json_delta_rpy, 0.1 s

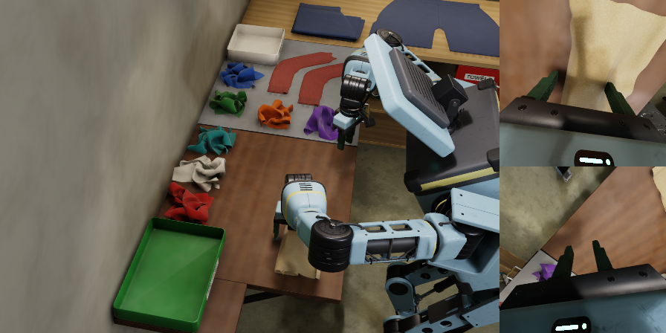R 369 -207 143, 0 1 -100, 50 86 1, 36. L 479 117 19, 0 1 -100, -100 0 0, 88. Base. Camera 399 1349 1387, 13 -74 -67, -98 -20 3

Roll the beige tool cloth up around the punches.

{"left": {"position": {"x": 0.0, "y": 0.0, "z": -0.7}}}
